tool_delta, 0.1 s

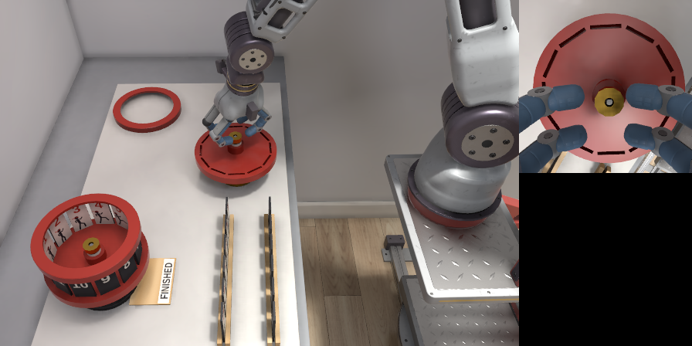R -52 657 757, -14 97 21, 85 0 53, 30, tips 19 -23 131, 18 23 130, -18 23 131, -18 -23 130. Base. Camera 807, 0 72 70, 100 0 0

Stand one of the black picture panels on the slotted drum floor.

R476482476508496463499t500499500i500500500m500500500r500500500 B500500500
